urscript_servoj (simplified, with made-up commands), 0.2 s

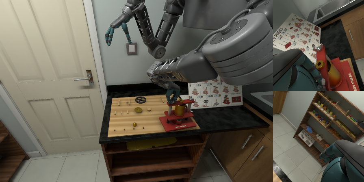R joints 10 11 -9 144 7 -115 16, 412 -205 1342, 0 0 -100, 100 0 0, 96, tips 15 -12 123, 21 106 124, 4 106 125, -13 107 122. L joints 62 22 -114 104 95 -64 -95, 198 31 1049, 0 0 -100, 99 14 0, 6, tips 17 -33 124, 21 -56 125, 4 -53 124, -10 -40 63. Torso joints 685. Base. Camera 576 505 1465, -29 -81 -51, -94 35 -2
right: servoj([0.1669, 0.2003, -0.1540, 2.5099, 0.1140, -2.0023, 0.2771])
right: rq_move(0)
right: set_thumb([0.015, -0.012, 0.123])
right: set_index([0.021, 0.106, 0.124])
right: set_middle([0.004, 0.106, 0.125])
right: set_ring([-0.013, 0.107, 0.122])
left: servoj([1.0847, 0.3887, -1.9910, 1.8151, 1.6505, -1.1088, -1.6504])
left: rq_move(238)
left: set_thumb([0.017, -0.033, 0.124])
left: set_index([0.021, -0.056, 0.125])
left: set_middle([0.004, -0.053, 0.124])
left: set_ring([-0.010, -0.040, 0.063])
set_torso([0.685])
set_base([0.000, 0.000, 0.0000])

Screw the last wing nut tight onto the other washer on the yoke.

right: servoj([0.1686, 0.1988, -0.1549, 2.5098, 0.1140, -2.0038, 0.2781])
left: servoj([1.1022, 0.2818, -2.0194, 1.7539, 1.6551, -1.2582, -1.8575])
left: rq_move(255)
left: set_thumb([0.019, -0.066, 0.108])
left: set_index([0.020, -0.037, 0.117])
left: set_middle([0.006, -0.041, 0.117])
left: set_ring([-0.010, -0.040, 0.060])
